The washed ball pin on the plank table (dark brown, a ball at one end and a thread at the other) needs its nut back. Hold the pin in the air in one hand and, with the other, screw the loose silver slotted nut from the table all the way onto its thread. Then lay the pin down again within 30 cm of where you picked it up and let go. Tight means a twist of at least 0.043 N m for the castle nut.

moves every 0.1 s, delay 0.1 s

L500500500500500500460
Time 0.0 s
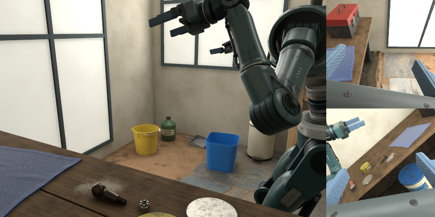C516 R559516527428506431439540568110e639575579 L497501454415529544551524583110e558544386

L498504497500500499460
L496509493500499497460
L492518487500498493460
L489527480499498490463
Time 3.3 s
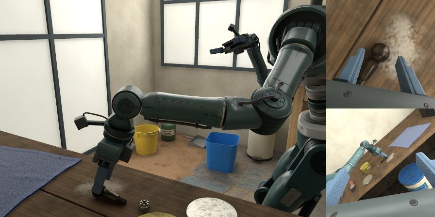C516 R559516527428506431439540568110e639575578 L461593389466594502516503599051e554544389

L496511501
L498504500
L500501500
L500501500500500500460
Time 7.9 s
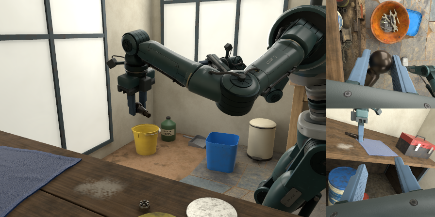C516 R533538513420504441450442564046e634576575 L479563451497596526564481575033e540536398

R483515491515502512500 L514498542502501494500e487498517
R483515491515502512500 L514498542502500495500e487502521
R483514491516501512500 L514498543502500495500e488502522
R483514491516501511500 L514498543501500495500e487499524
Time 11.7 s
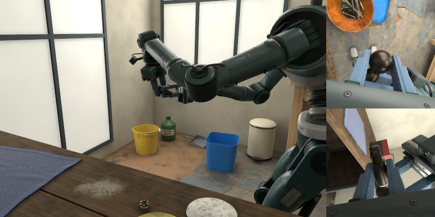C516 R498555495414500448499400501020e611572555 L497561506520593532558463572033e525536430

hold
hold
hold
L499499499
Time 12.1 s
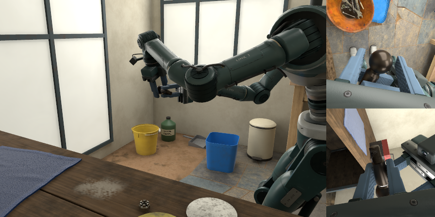C516 R498555495414500448499400501020e611572555 L497562506520593532558462572049e525536430

L499493498
L498485495e496488496
L496476489499499500500e495480490
R501500499499500500500 L494472479498498501500e496476483
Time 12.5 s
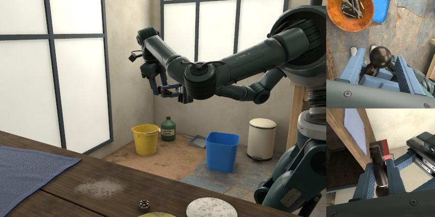C516 R498555495414500448499400501020e611572555 L496558505520593532558463572049e524534430

R500500500495500497500 L494484465496496503500e502479469
R500500500489500494500 L495501452493493505500
R500499500484500490500 L495513446492491506500
R500500500480500488500 L496517446492491507486
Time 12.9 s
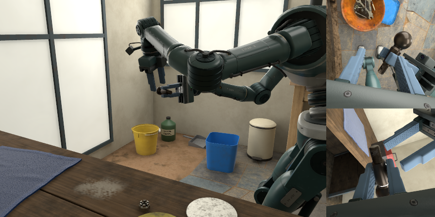C516 R498556495414500448493401512020e611572555 L494553489512596526554471579049e525526418

R500499500478500487500 L496517447492492507500
R501500499478500487500 L496517447492491507500
R501499500478500487500 L496518446492491507500
R500499500478501487500e503503491 L496517446493491507500
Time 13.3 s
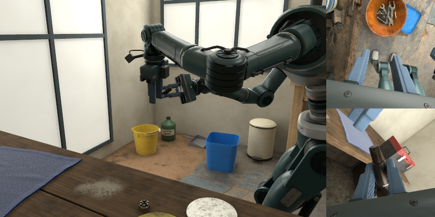C516 R498556495415500448474413542020e613574549 L492560466499599516545486588035e534524400

R500499500478501487500 L495517447494491507500
R500500500478500487500e501501497 L496516448494491506500
R500500500477500487500e500499501 L497517447495491505500
R500500500479500487500e499499503 L496516447496492504500
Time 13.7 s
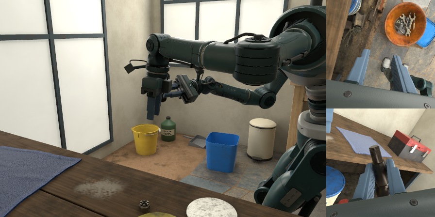C516 R498556495415500448459438567020e614575546 L490567443488599506534498594035e545517385

R500499499482500489500e499500501 L496516448497492503500
R500499500486500492500e499500501 L497517448497491502500
R500499500492500496500 L498517448498491501500
L498516448499491499500
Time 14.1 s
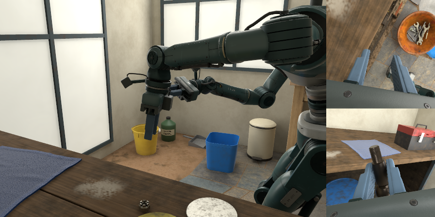C516 R498555495415500448452462579020e614575547 L489575420484599500522504597035e555506377

L498516449500492498500
L498517448500492497500
L499517449501492495500
L499516450502492494500
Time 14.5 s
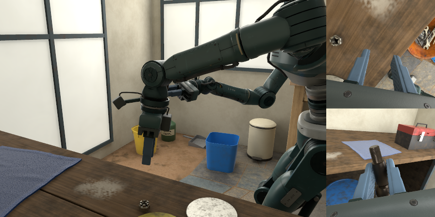C516 R498556495415500448452463579020e614575546 L488582398488599498511503599035e560500374

L499515454502493493500
L500514460502494493500
L500511470501495495500
L500507480500497497500
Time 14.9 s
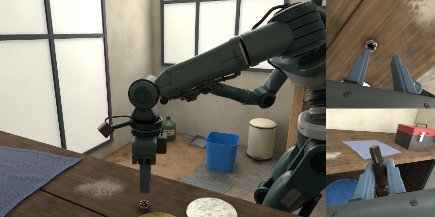C516 R498556495415500448452463579020e614575546 L488588379498600500501500600035e559502375

L500503490500498498500
hold
hold
hold
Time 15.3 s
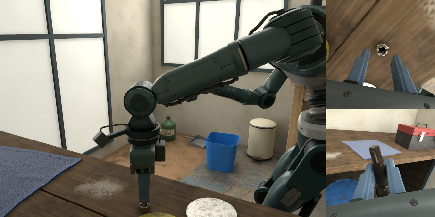C516 R498556495415500448452463579020e614575546 L488589375500600500498500600035e557504376

hold
L500505501
L499511501500501500500
L499517501
L499519501
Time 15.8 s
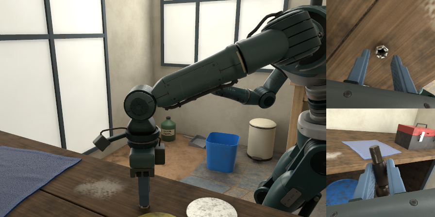C516 R498555495415500448452463579020e614575546 L488592376500600500499500600035e557505376

L499516501
L500511500
L500505500
hold
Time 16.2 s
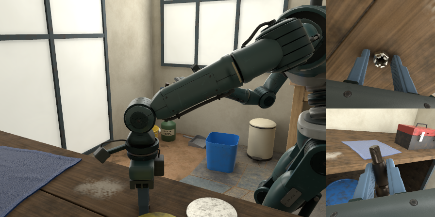C516 R498556495415500448452463579020e614575546 L488598376500600500499500600035e555509377

hold
L500500500500500500464
hold
hold
hold
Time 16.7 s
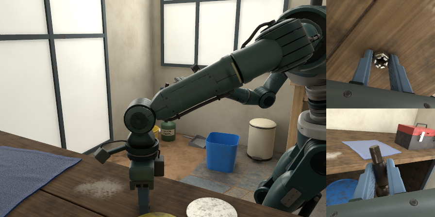C516 R498556495415500448452463579020e614575546 L488598376500600500499500600022e555509377

hold
hold
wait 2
L501493501499500502500
L503486501498500504500
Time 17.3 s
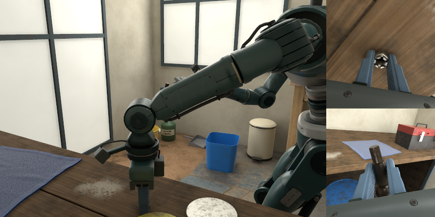C516 R498556495415500448452463579020e614575546 L488598376500600500499500600021e555509377

L505476502496500506500
L506471502495500506500
L505474502496500506500
L503482502498500504500
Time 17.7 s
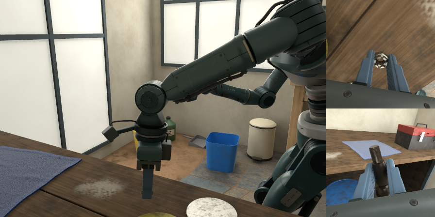C516 R498555495415500448452463579020e614575546 L489588377491599494499506600021e560500375

L502490501499500502500
hold
hold
hold
L500497505500498501500e504502498
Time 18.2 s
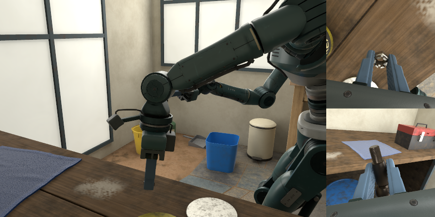C516 R498556495415500448452463579020e614575546 L490584377489599493499507600021e563495374

L501493512500496502500e505499498
Re500499501 L502487520501494503500
L504482527501492503500
L504477536502489505500
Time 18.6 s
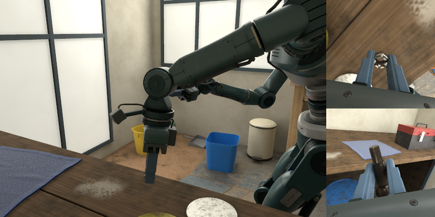C516 R498555495415500448452463579020e614575546 L490581382486599493493506600021e565494373

L505474543503487506500
L506473545504486505500
L506473548505486505500
L506474548506485504500
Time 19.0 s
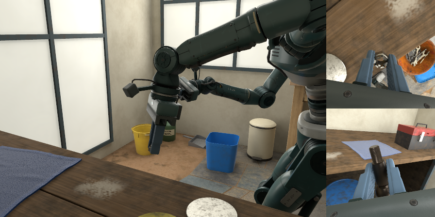C516 R498555495415500448452463579020e614575547 L492571399480598494476501597021e567490373

L506475550506485504500
L507476550507485503500
L507478550508486502500
L507480551510486501500
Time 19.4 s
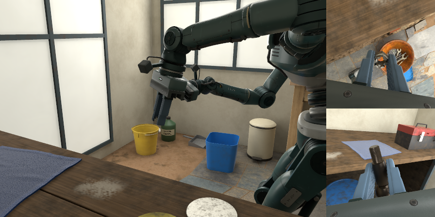C516 R498556495415500448452463579020e614575547 L495560420475597498456491589021e565493373

L507481553510485500500
L508482553511485499500
L508484553512485498500
L508486553512486497500e466537527
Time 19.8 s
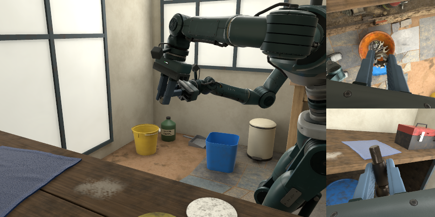C516 R498556495415500448452463579020e614575547 L498552443474596506438478576021e554506377

L508487553512486496500
L508487553512486496500
L509488553513486495500
L508488552513487495500
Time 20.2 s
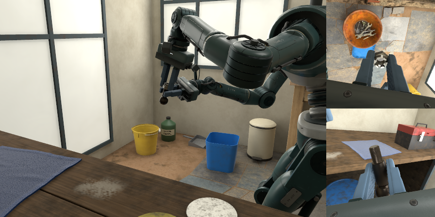C516 R498556495415500448452463579020e614575547 L501546465476595518423470556021e540520390

L508490550512487494500
L505497544509489495500
L502505536507492496500
L500511522504496498500
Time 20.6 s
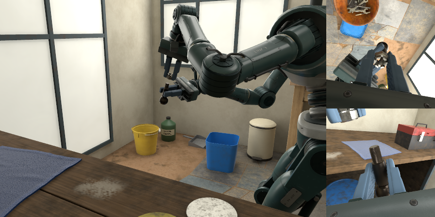C516 R498556495415500448452463579020e614575547 L504543486479593529412469536021e531527406

L498513511502499499500
L498508503501500500500
L500503501
hold
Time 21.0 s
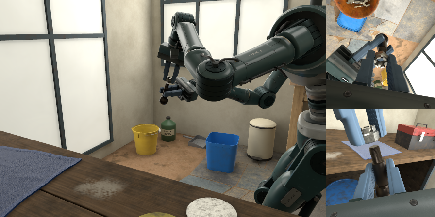C516 R498556495415500448452463579020e614575547 L504547493480593532410470532021e530530410

hold
L500500500500499500500
L499500500501496498500
L499500500502493497500
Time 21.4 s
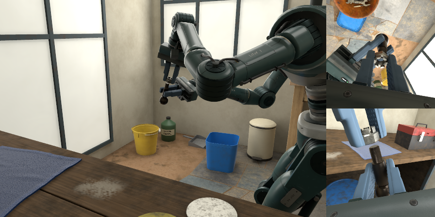C516 R498556495415500448452463579020e614575547 L504547493480592532410469531021e530531410

L498501500503489495500
L498501501504486493500
L498502502503487494500
L498503502502490496500
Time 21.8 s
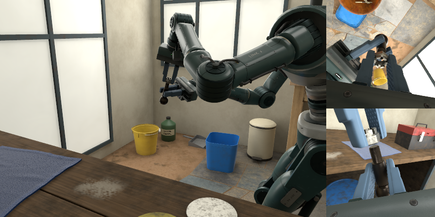C516 R498556495415500448452463579020e614575547 L503548493482593533404475516021e530531410

L499503501501495498500
L499502501
L500501500
hold
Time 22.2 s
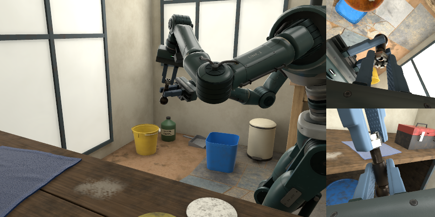C516 R498556495415500448452463579020e614575547 L502549494482593533403479507021e530532411

hold
L500500500498509503500
L500500500496520507500
L500500500494532511500
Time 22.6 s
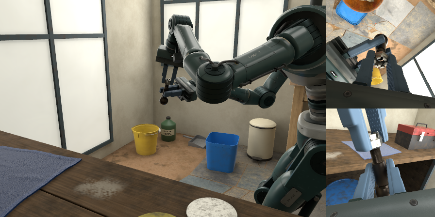C516 R498556495415500448452463579020e614575547 L502549494482593533404476516021e530532411

L500500500493539514500
L500501500492543516500
L500501500492544516500
L500500500491544516500
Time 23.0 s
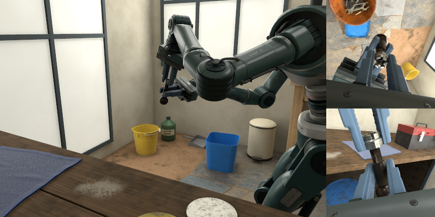C516 R498556495415500448452463579020e614575547 L502549494482592534435463566021e530530410

L500500500491545516500
L500500500491545516500
L500501500492544516500
L500501500492544516500
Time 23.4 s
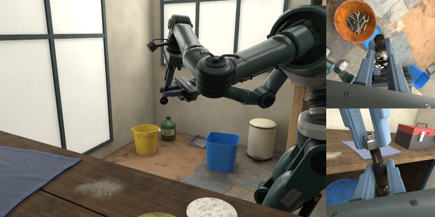C516 R498556495415500448452463579020e614575547 L502549494482593533498466594021e529528409

L500500500492544516500
L500500500491544516500
L500500500491544516500
L500501500492545516500
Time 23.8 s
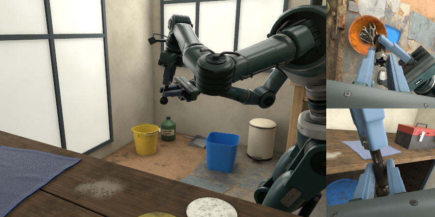C516 R498556495415500448452463579020e614575547 L502549494482593533561484577021e529527408

L500501500492545516500
L500500500492544516500
L500500501491544516500
L500500500491545516500
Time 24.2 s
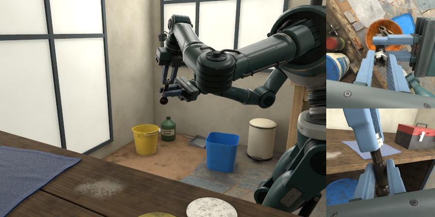C516 R498556495415500448452463579020e614575547 L502549494482593533596509525021e529525408

L500501500492544516500
L500501500492544516500
L500500500492544516500
L500500501492544516500
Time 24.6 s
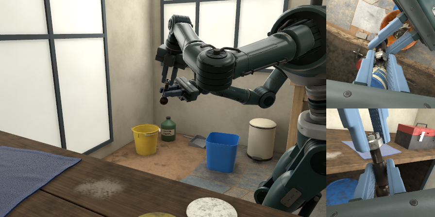C516 R498556495415500448452463579020e614575547 L502549494482593533587531460021e529524407

L500500500491545516500
L500501500491544516500
L500501500492544516500
L500501500492545516500
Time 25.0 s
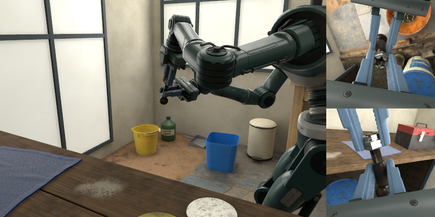C516 R498556495415500448452463579020e614575547 L502549494482593533536537415021e529523407

L500500500491545516500
L500500501491545516500
L500500501492543515500
L500501500493536513500
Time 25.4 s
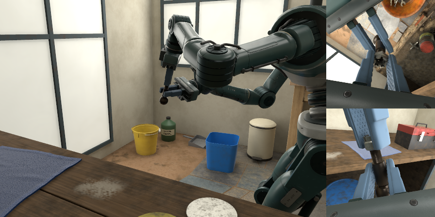C516 R498556495415500448452463579020e614575547 L502549494482593533469526409021e529522406

L501501500495526509500
L501501500497514505500
hold
L500500500500501500500
